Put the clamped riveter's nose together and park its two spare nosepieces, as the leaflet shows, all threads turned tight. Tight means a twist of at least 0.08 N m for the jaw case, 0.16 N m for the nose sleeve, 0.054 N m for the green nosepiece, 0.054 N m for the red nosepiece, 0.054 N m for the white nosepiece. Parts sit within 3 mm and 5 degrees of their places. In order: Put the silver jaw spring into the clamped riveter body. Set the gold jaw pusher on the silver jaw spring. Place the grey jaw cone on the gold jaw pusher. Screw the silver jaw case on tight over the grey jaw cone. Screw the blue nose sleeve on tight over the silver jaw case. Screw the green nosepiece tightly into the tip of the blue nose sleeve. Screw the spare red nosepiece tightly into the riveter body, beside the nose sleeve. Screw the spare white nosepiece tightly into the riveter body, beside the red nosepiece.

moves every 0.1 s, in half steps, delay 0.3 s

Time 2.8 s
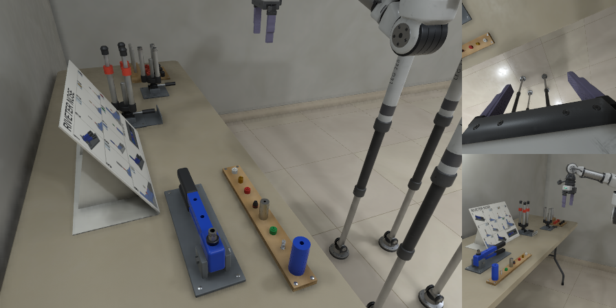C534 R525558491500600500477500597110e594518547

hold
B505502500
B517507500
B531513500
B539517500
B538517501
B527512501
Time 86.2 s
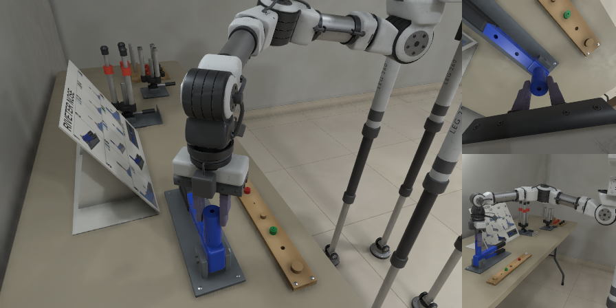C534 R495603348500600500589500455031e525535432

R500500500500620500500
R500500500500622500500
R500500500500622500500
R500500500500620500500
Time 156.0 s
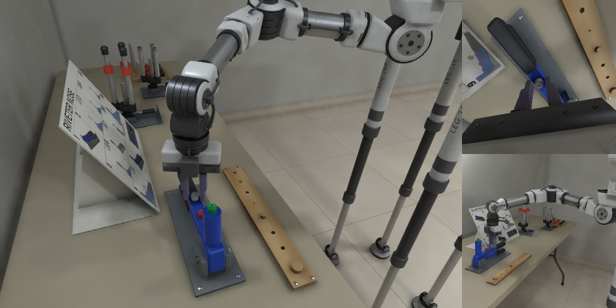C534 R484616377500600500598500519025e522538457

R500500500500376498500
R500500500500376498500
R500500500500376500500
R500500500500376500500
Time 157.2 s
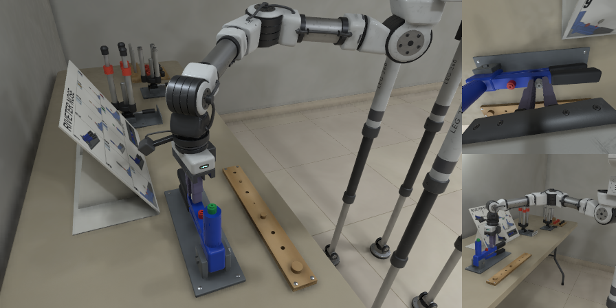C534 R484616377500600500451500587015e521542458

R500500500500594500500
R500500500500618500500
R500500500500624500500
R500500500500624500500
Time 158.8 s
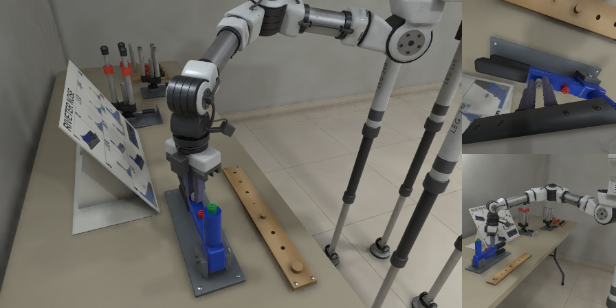C534 R484616377500600500551500414015e522534456

R498500500500624500500
R498500500500624500500
R498500500500624500500
R500500500500624500500
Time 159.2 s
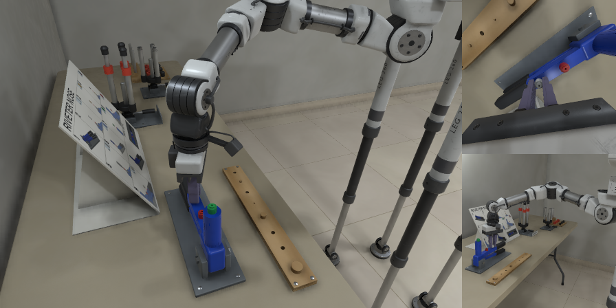C534 R484616377500600500476500403015e523531454

R500500500500616500510
R500500500500574500500
hold
R500500500500504500500
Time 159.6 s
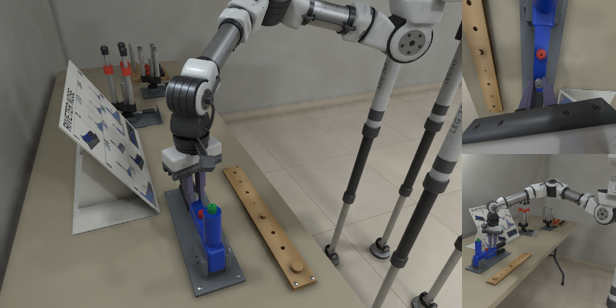C534 R484616377500600500407500463015e524527452

hold
hold
hold
hold
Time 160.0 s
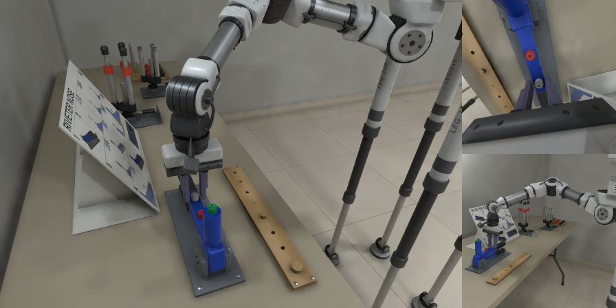C534 R484616377500600500406500467025e524526452

R500500500500450500500
R500500500500402500500
R500502502502378500500
R498500502500378500500
R500500500500376500500
R500500500500376500500
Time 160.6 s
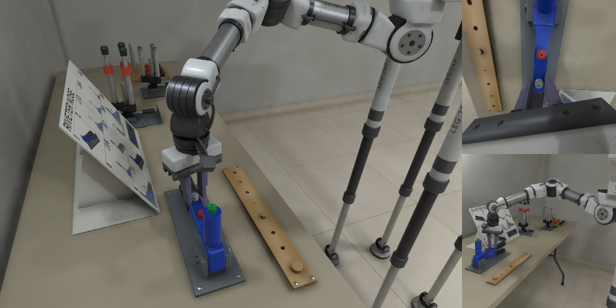C534 R484616377500600500437500422025e523529453

R500500498500376500500
R500500500500376500500
R500500500500376500500
R500500500500376500500
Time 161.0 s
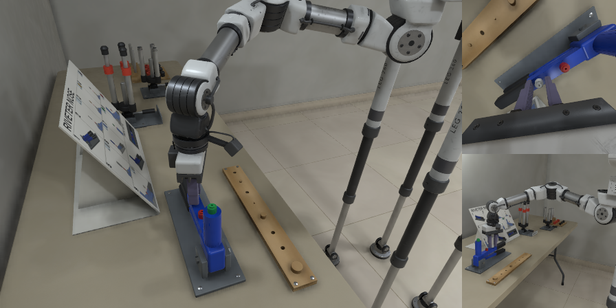C534 R484616377500600500521500402025e522533455

R500500500500376500500
R500500500500376500500
R500500500500376500500
R500502500500376500500
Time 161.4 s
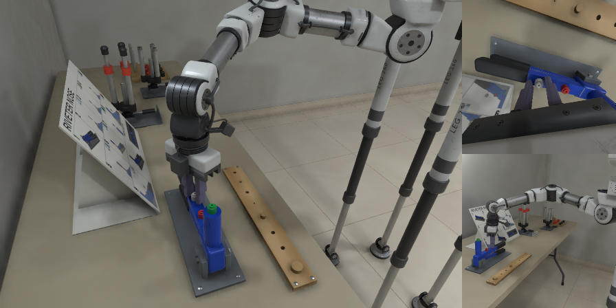C534 R484616377500600500594500465025e522536456

R500500500500376500500
R500500500500376500500
R500500500500378500500
R500500500500378498500
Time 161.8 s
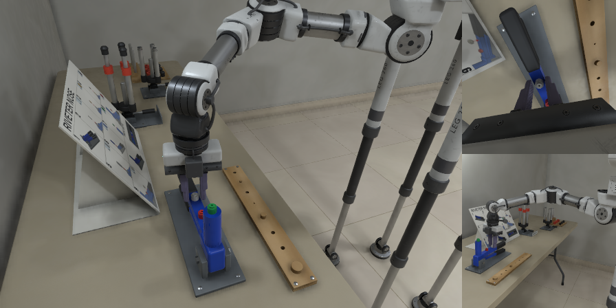C534 R484616377500600500591500541025e522539457

R500500500500376498500
R500500500500376500500
R500500500500376500500
R500500500500384500483
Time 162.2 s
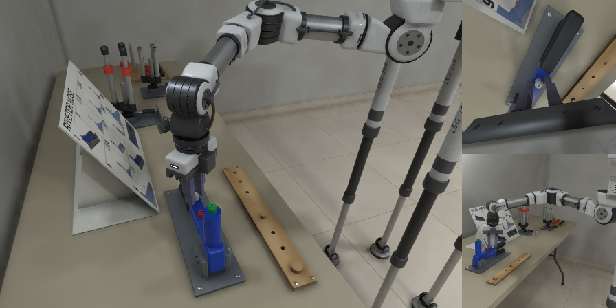C534 R484616377501600500527500596025e521541457

R500500500500426500500
R500500500500470500500
hold
hold
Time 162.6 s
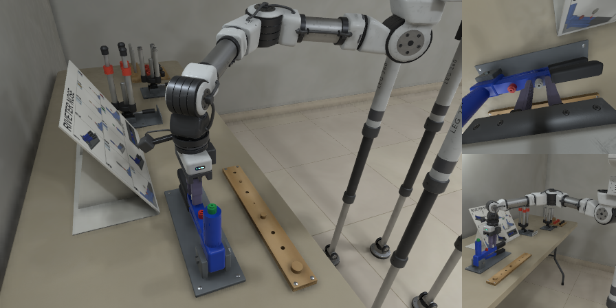C534 R484616377500600500453500588025e521543458

hold
R500500500500508500500
R500500500500550500500
R500500500500596500500
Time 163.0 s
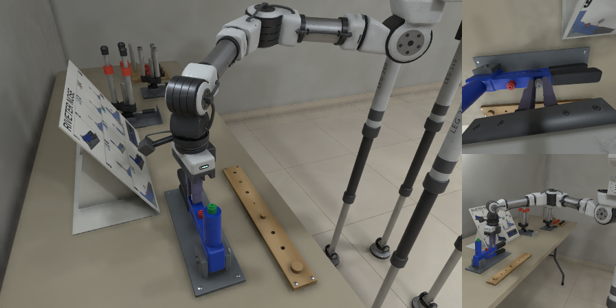C534 R484616377500600500451500587015e521543458

R500500500500618500500
R500500500500622500500
R500500500500624500500
R500500500500624500500
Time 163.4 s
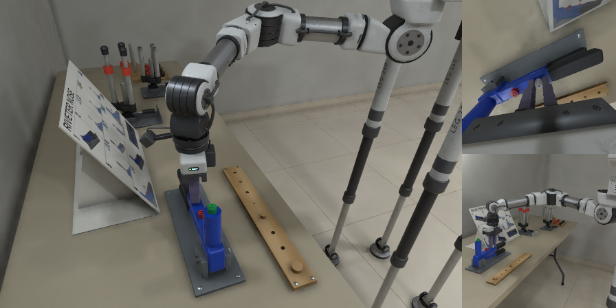C534 R484616377500600500515500599015e521542458

R500500500500624500500
R500500500500624500500e501482494
R500500500500624500500
R500502500500624500500
